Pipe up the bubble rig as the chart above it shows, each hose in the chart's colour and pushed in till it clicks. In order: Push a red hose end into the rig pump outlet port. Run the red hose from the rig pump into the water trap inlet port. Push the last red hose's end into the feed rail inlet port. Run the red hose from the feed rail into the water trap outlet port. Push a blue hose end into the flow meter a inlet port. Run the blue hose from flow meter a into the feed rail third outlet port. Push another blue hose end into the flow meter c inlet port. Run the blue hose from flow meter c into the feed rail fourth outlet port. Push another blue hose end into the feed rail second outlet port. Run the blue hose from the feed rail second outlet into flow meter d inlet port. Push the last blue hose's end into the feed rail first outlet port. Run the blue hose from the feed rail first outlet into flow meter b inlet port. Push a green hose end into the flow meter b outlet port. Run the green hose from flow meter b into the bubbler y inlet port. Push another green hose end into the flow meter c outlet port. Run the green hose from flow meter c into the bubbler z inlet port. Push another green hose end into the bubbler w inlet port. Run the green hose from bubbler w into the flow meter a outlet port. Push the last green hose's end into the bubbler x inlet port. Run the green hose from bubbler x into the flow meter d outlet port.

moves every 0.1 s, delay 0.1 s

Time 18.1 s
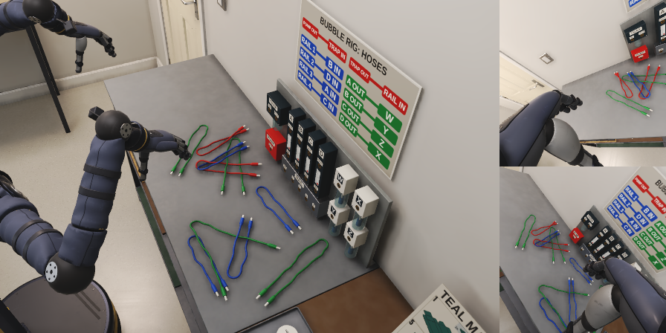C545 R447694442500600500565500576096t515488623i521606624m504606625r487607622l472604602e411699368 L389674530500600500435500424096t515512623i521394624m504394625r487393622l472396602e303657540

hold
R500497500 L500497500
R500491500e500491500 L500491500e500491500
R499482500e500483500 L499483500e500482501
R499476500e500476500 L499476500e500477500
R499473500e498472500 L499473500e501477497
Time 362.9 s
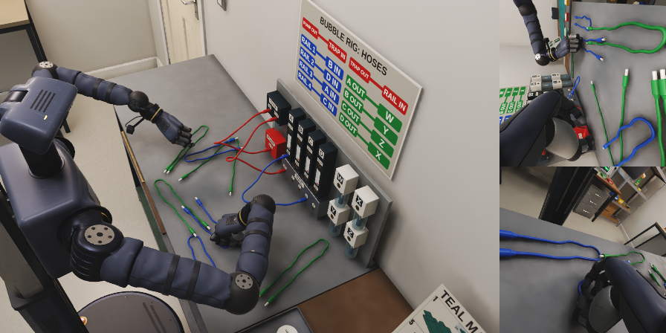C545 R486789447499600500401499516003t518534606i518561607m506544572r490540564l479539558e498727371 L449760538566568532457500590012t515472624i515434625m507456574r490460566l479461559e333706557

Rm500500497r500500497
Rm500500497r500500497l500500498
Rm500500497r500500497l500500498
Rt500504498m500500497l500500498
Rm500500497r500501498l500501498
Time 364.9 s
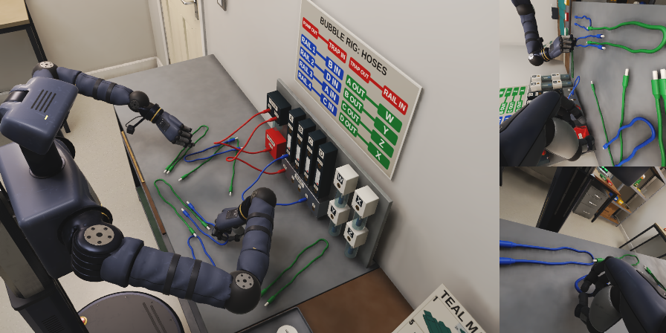C545 R486782447500600500401500515000t517539605i519556607m506545563r490543556l478542551e498724370 L449760538566568532457500590012t515472624i515434625m507456574r490460566l479461559e333706557

R498488504500503500500t501506497i501493496
R497479507500506500500
R495472509500508500500
R494464512500510500500e503484500
R494459514500511500500e503482500
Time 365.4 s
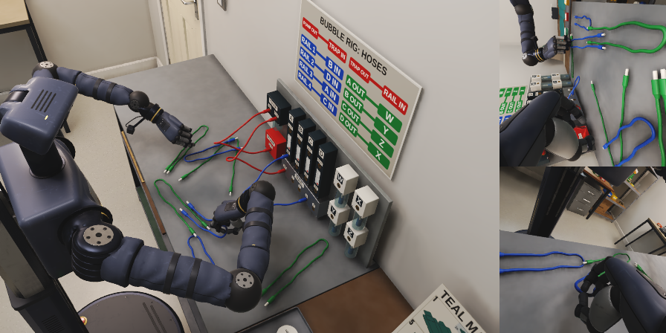C545 R485774449500600500403500523000t517539605i519555607m506545563r490543556l478542551e499722370 L449760538566568532457500590012t515472624i515434625m507456574r490460566l479461559e333706557

R494458514500512500500e503482502
R493458514500512500500e503482504
R493458514500512500500
R494457514500512500500
R498457511500512500500
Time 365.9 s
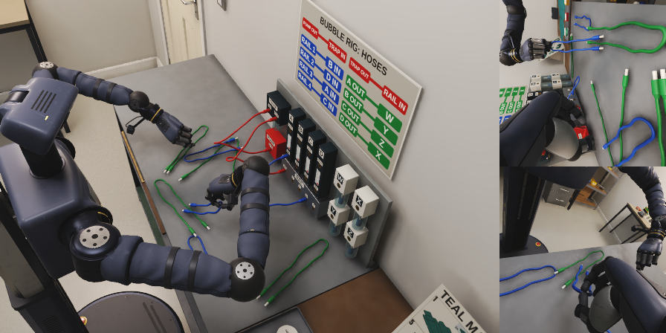C545 R481752457500600500410500544000t517539605i519555607m506545563r490543556l478542551e500712372 L449760538566568532457500590012t515472624i515434625m507456574r490460566l479461559e333706557

R504457505501512500500
R514464495501511501500e498482489
R523472484500509501500
R530483476500505500500
R533492472500502500500
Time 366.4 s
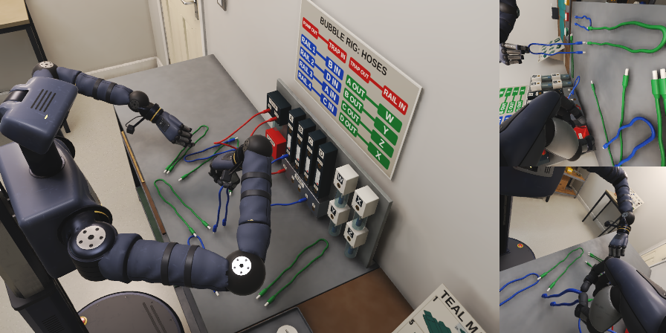C545 R486731457500600500421500561000t517539605i519555607m506545563r490543556l478542551e500703369 L449760538566568532457500590012t515472624i515434625m507456574r490460566l479461559e333706557

R534498470500501500500
R533501470
R533501469e495499484
R533501469
R533501470
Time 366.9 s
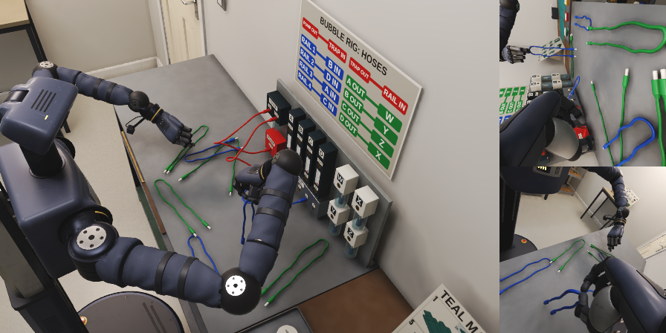C545 R504730441500600501422499563000t517539605i519555607m506545563r490543556l478542551e498704359 L449760538566568532457500590012t515472624i515434625m507456574r490460566l479461559e333706557

R531503471499500500500
R520512472
R505523476
R488530484
R476532492e489506477
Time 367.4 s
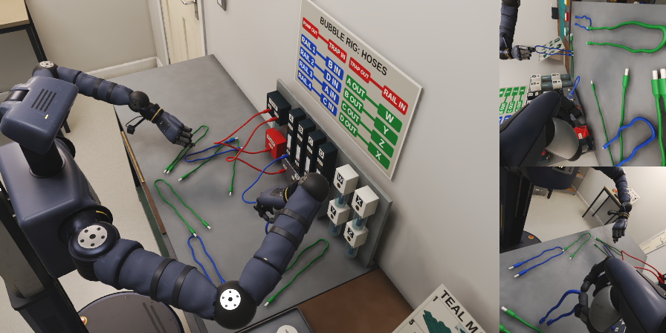C545 R516735426499600500422500563000t517539605i519555607m506545563r490543556l478542551e495706352 L449760538566568532457500590012t515472624i515434625m507456574r490460566l479461559e333706557

R470534497
R470534498
R470534498
R470534497
R470534497
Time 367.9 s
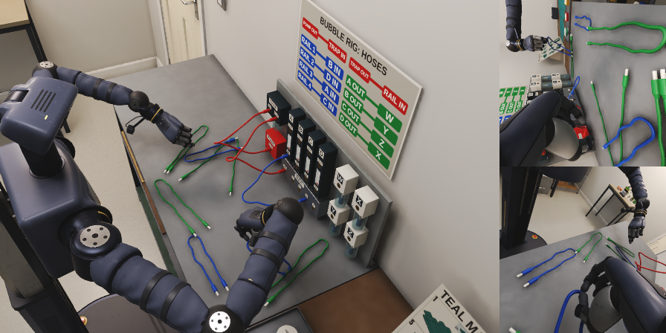C545 R500755423500600500422500563000t517539605i519556608m506545563r490543556l478542551e488711339 L449760538566568532457500590012t515472624i515434625m507456574r490460566l479461559e333706557

R471534497
R472534498
R472534497
R472535497
R474535497
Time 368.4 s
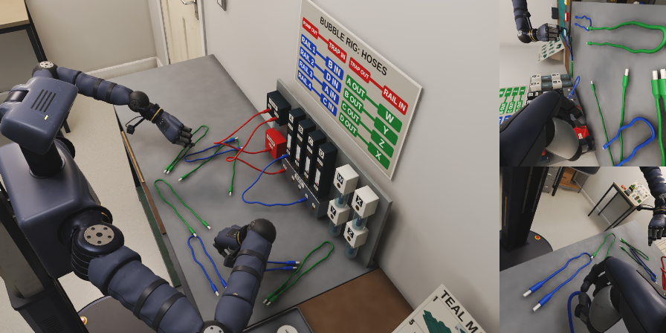C545 R485773422500600500422500563000t517539605i519555608m506545563r490543556l478542551e484715334 L449760538566568532457500590012t515472624i515434625m507456574r490460566l479461559e333706557

R477531498
R482524499
R488516499
R493510499
hold
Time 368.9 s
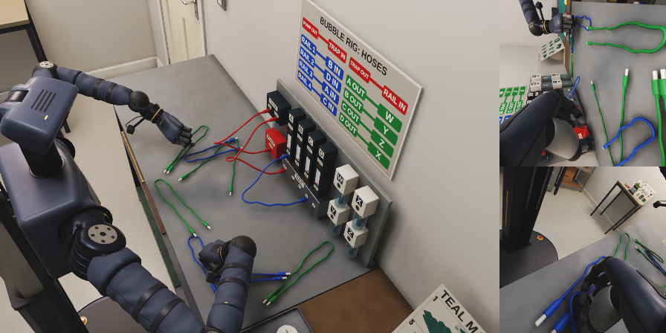C545 R475786421500600500422500563000t517539605i519555608m506545563r490543556l478542551e483718334 L449760538566568532457500590012t515472624i515434625m507456574r490460566l479461559e333706557

R499501500
hold
hold
hold
hold
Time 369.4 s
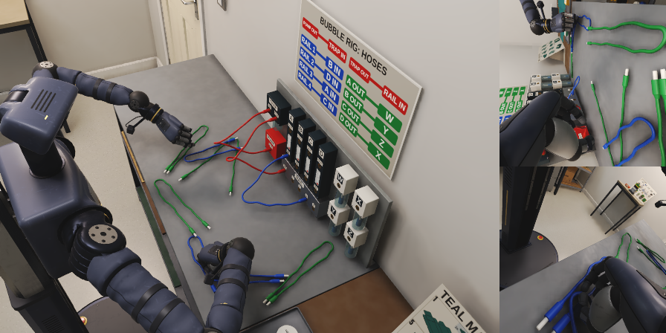C545 R475787421500600500422500563000t517539605i519556608m506545563r490543556l478542551e483718334 L449760538566568532457500590012t515472624i515434625m507456574r490460566l479461559e333706557

hold
Rt501505498i501494497
Rt500496502i500503500m500499503r500498502l500500501
Rt499484505i498517503m500499507r500499504l501498506
Rt498476505i497524503m500498508r500498509l501498507
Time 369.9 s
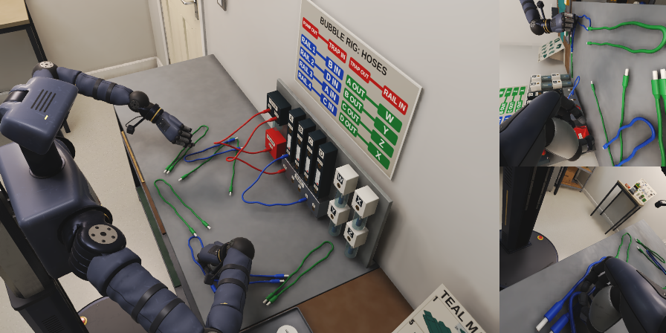C545 R475787421500600500422500563000t517539605i519556608m506545563r490543556l478542551e483718334 L449760538566568532457500590012t515472624i515434625m507456574r490460566l479461559e333706557

Ri497519502m500499508
Rt499487500m500500505l500499503
Rt499492499r500500502
hold
Rt500497499
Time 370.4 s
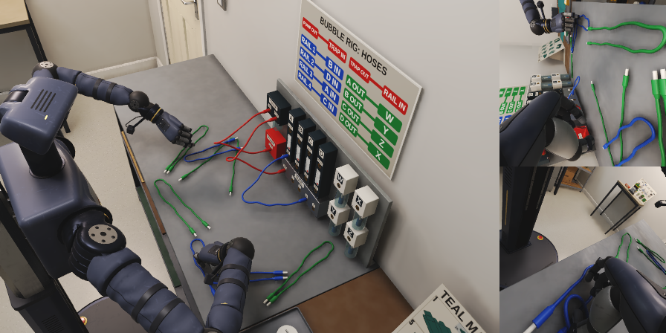C545 R475787421500600500422500563034t515513610i515580611m506543574r490540565l478539559e483718334 L449760538566568532457500590012t515472624i515434625m507456574r490460566l479461559e333706557

Rt500501500
Rt500502500
hold
Rt500501500
hold
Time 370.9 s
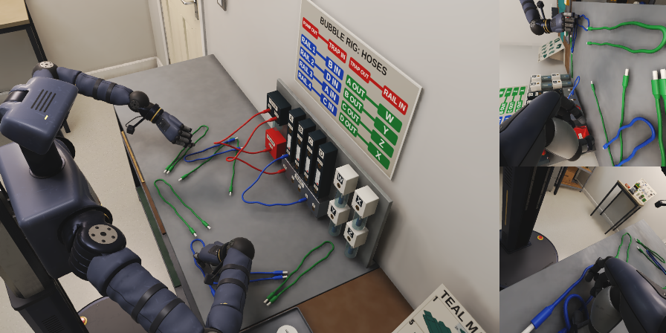C545 R475787421500600500422500563034t515513609i515580611m506543574r490540566l478539559e483718334 L449760538566568532457500590012t515472624i515434625m507456574r490460566l479461559e333706557

hold
hold
hold
hold
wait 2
R500498500
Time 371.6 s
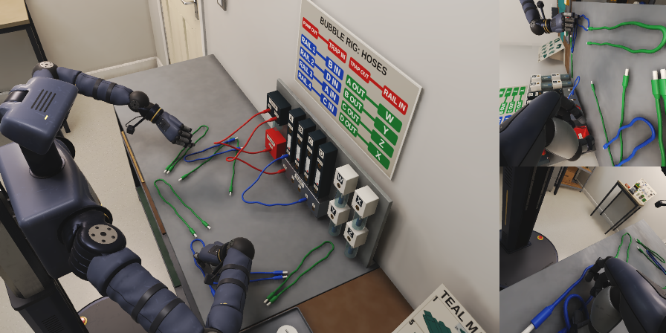C545 R475787421500600500422500563034t515513609i515580611m506543574r490540566l478539559e483718334 L449760538566568532457500590012t515472624i515434625m507456574r490460566l479461559e333706557

R500494500e500495498
R500487500e500492498
R501478501
R504472505
R513470516
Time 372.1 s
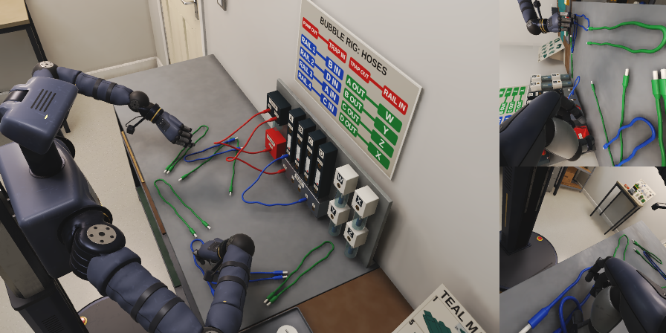C545 R475780421500600500422500563034t515513609i515580611m506543574r490540566l478539559e483715333 L449760538566568532457500590012t515472624i515434625m507456574r490460566l479461559e333706557

R521472526
R527477533
R529481535
R530483536e520499536
R530483535
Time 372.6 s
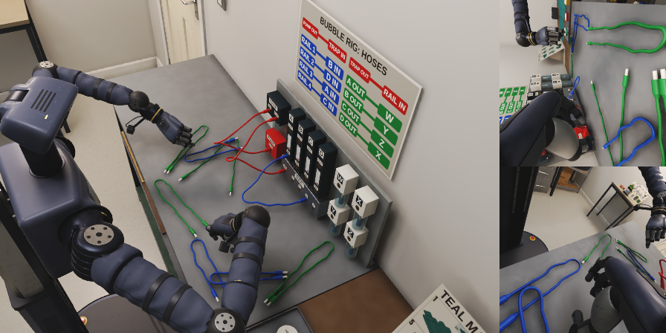C545 R486768434500600500422500563034t515513609i515580611m506543574r490540566l478539559e491716345 L449760538566568532457500590012t515472624i515434625m507456574r490460566l479461559e333706557

R530483535
R528484534
R524487529
R519489523
R513492516
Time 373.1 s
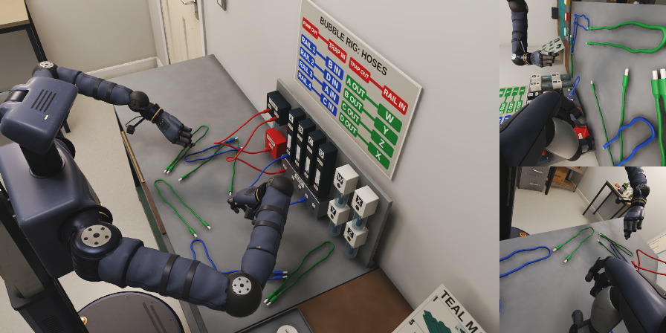C545 R501760453499600500422500563034t515513609i515580611m506543574r490540566l478539559e499715365 L449760538566568532457500590012t515472624i515434625m507456574r490460566l479461559e333706557

R508495509
R503498504
R501499501e500495499
Re500495498
hold
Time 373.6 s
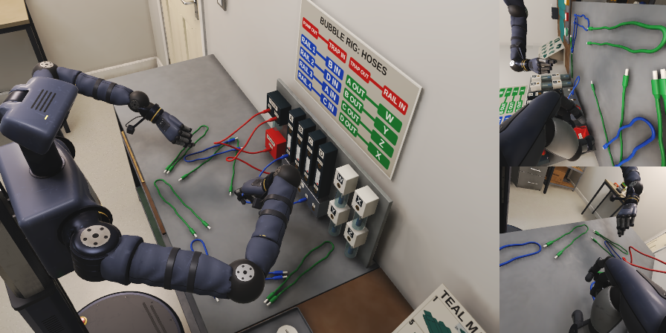C545 R505757458500600500422500563034t515513609i515580611m506543574r490540566l478539559e500714371 L449760538566568532457500590012t515472624i515434625m507456574r490460566l479461559e333706557

hold
R503501497500503500500t501506497i501495497
R507503493499507501500t502513497i502489497
R510506489499510501500i502490498
R513507487499512501500t502509499
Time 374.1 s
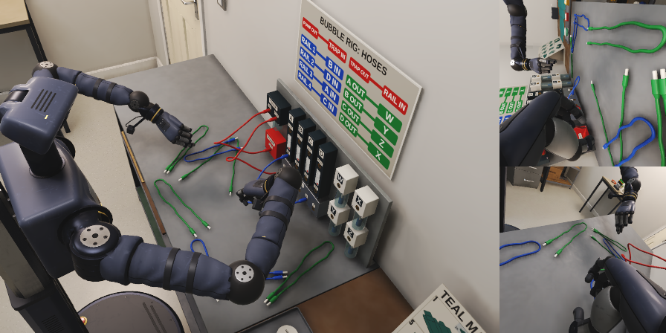C545 R506758456499600499426500567025t516519607i516574608m506543574r490540566l478539559e500713370 L449760538566568532457500590012t515472624i515434625m507456574r490460566l479461559e333706557

R516508485498514502500t500503500i500497500
R518509484498515502500t499495500i500498499
R518509483498516502500t499497500i500497500
R518509483499516502500t500502500
R518509483499516503500t501504500
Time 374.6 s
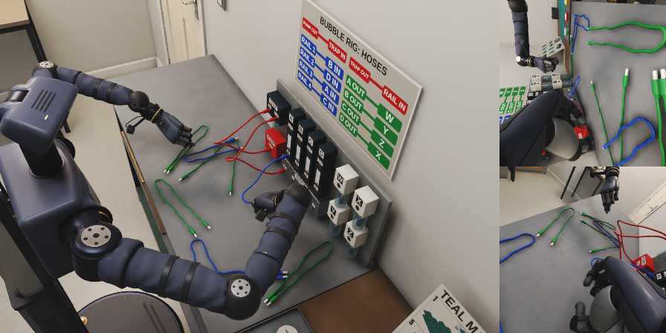C545 R515762448495600497445500584017t516524606i517567607m506543574r490540566l478539559e498715361 L449760538566568532457500590012t515472624i515434625m507456574r490460566l479461559e333706557

R519508483499516503500t501500500
R519508483499516503500t501502499i501496499m500500499r500500499
R518509483499516502500t500502500i500499500m500500501r500499500
R518509483499516502500t500502499i500498499m500501500r500499500e495497487
R517509483499516503500t500501500i500502500m500500501r500500501
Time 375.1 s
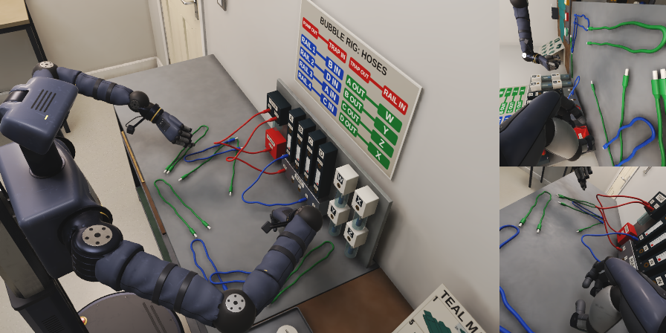C545 R525767438489599498476500597011t517528606i518564608m506543574r490540566l478539559e494716352 L449760538566568532457500590012t515472624i515434625m507456574r490460566l479461559e333706557

R515507485499514502500
R513506488500511502500t500500501
R509504492500507501500
R505503495500505501500
R502501497
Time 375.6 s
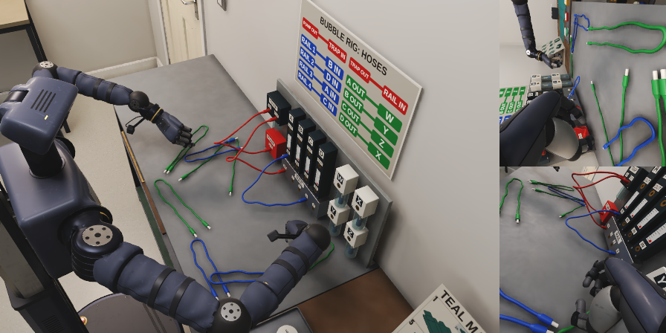C545 R532771432485599499495500600011t517529607i518566608m506543575r490540566l478539559e493716349 L449760538566568532457500590012t515472624i515434625m507456574r490460566l479461559e333706557

R501500499
hold
hold
R500505494
R500510487
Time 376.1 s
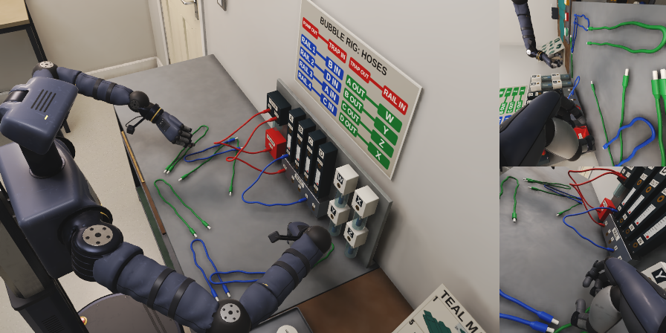C545 R533771432484599500497500600011t517529607i518566608m506543575r490540566l478539559e493716348 L449760538566568532457500590012t515472624i515434625m507456574r490460566l479461559e333706557

R500514481
R500515479500501500500
R501512482
R501508489
R501503495
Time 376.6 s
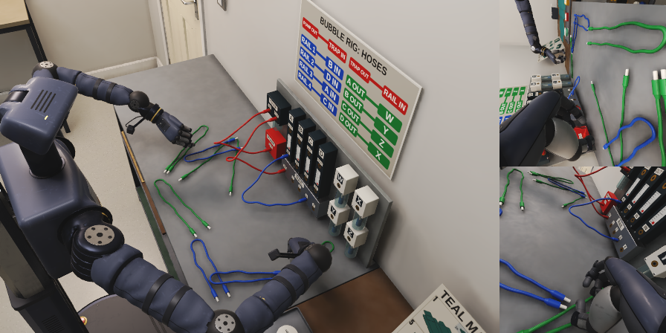C545 R533778422484599500498500600011t517529607i518566608m506543575r490540566l478539559e490717343 L449760538566568532457500590012t515472624i515434625m507456574r490460566l479461559e333706557

hold
R499500500
hold
R499501500499500500500t500502500i500497500
R497503501497500500500t500503499i500498499m500500499r500500499
R494507503495499500500t500502500i500498500m500501500
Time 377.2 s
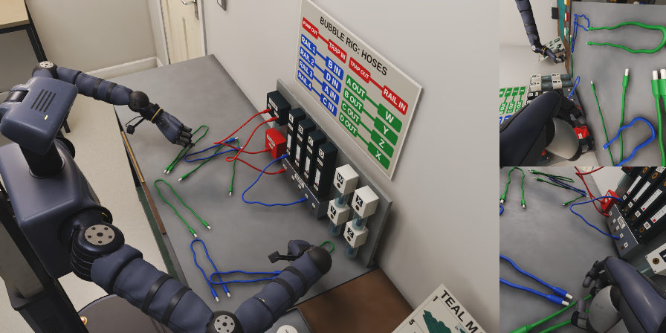C545 R532779422484599498498502600008t517530606i518564607m506543574r490540566l478539559e489717343 L449760538566568532457500590012t515472624i515434625m507456574r490460566l479461559e333706557

R490511504491499500500t500502499i500498499m500500499
R487515504489499500500t500501500i500499501m500500501
R489518503492499499500t500501499i500498499m500500499
R493519502495499500500t500498500i500500501m500500501r500500501
R497514501t500499500
